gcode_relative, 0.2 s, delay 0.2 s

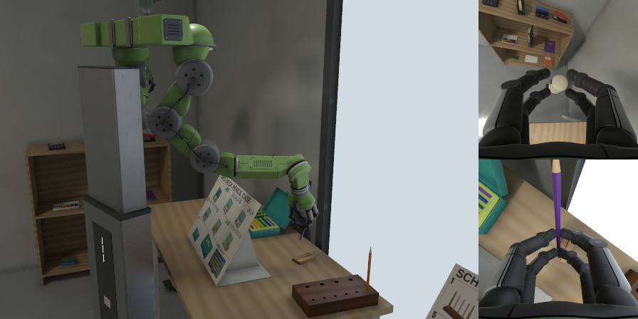R 427 -386 892, 38 11 -92, 26 -97 -1, 2, tips 18 -8 146, 18 9 146, -18 4 146, -18 -7 146. L 380 621 1322, 42 61 -67, 90 -35 25, 25, tips 18 21 147, 18 -20 147, -18 -20 147, -18 20 147. Base. Camera -743 -1280 1489, 66 71 -24, 73 -68 0

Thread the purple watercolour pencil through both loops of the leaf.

T1 G91 G1 X1.1 Y19.7 Z-7.7 A-2.8 B5.8 C5.2 S0.0
T2 G91 G1 X0.0 Y0.0 Z0.0 A0.0 B0.0 C0.0 S25.1
